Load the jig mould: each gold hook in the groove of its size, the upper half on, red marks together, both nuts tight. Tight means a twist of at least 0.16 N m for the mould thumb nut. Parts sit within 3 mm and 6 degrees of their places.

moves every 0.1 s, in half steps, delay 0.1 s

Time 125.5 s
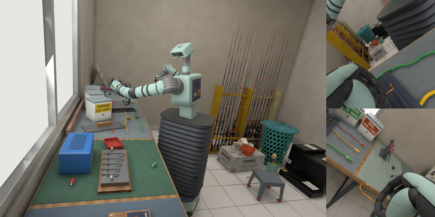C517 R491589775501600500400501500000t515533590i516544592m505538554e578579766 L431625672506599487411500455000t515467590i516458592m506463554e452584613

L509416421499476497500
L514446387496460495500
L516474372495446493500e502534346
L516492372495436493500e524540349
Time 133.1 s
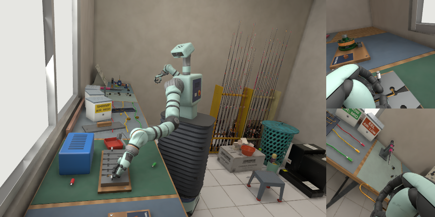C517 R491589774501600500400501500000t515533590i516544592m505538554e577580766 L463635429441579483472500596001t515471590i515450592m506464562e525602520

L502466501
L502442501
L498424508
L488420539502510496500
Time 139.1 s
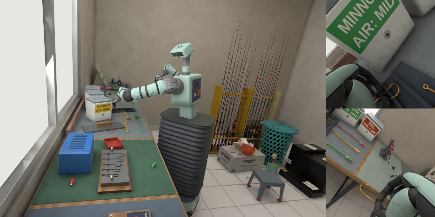C517 R491589775501600500400501500000t515533590i516544592m505538554e578579766 L400640653500600500592500539005t515474590i515448592m506464562e448586592

hold
Lt500497500i500502500
Lt500494500i500505500
Li500505500
Li500505500
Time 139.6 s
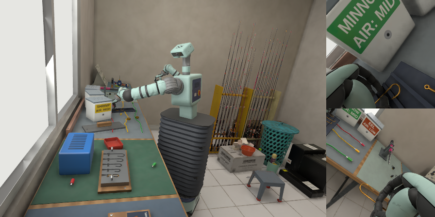C517 R491589775501600500400501500000t515533590i516544592m505538554e578579766 L400640653500600500592500539000t515470590i515451592m506464562e448586591

Lt500498500i501505499
Lt500497500i501504499
hold
L502494496t500500499
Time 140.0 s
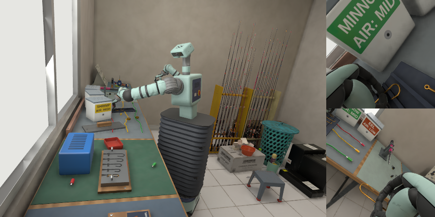C517 R491589775501600500400501500000t515533590i516544592m505538554e578579766 L400640653500600500592500539000t515467591i516456592m506464562e448586591

L502488496t500498498i500503498m500500498
L501482498m500500497
L501480498t501497499i501503499
L502484496m500500497
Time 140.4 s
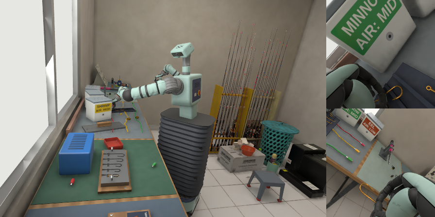C517 R491589775501600500400501500000t515533590i516544592m505538554e578579766 L400638653500600500592500539000t514467590i516457591m506464560e447585591

L502492496
Li500503498m500500497
hold
L501496498
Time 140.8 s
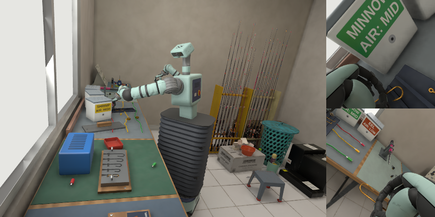C517 R491589775501600500400501500000t515533590i516544592m505538554e578579766 L400637653500600500592500539000t515467590i517457592m506464557e447584591

L505486498m500499498
L513474498
L519456499
L525440500501502498500
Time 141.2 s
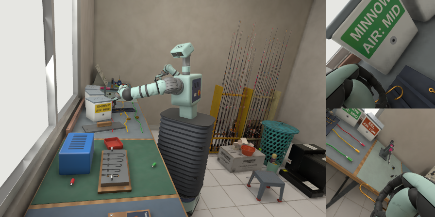C517 R491589775501600500400501500000t515533590i516544592m505538554e578579766 L402633653500600500592500539000t515467590i516457592m506463555e447583590

L525436500500518500500
L522444501500536500500
L516458500501546498500
L509468500501552498500
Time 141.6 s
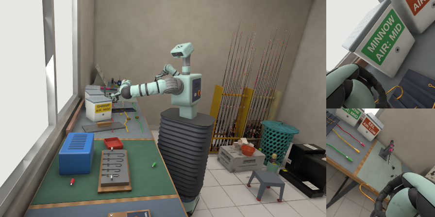C517 R491589775501600500400501500000t515533590i516544592m505538554e578579766 L407621653500600501598500521000t515467590i516457592m506463554e445578583

L507474499500556500500
L506474501500556500500
L506474501500554500500
L506474501500554500500
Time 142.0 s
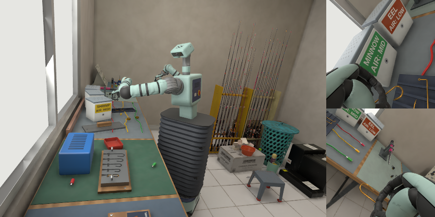C517 R491589774501600500400501500000t515533590i516544592m505538554e578579766 L408615654500600500598500480000t515467590i516457592m506463554e446577574

L504476500501554498500
L504476500501554498500
L504474502500554500500
L503474504500554500500
